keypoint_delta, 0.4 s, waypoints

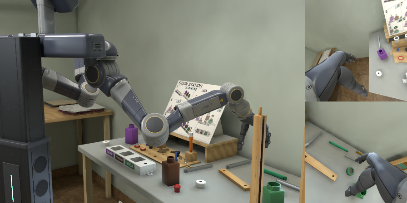R 374 377 1215, 0 100 -2, 93 1 38, 96, tips 15 -9 124, 24 100 125, 6 103 125, -10 40 67, -21 39 60. L -300 236 1802, 0 100 0, -45 0 -89, 96, tips 15 12 123, 21 -106 124, 4 -106 125, -13 -107 122, -28 -104 102. Base. Camera 564, 0 17 99, 100 0 0

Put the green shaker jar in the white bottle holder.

R519542452525497487488498452t500515501i500489500m500488500r500500499l500500500 L500500500500500499500500499 B500500500
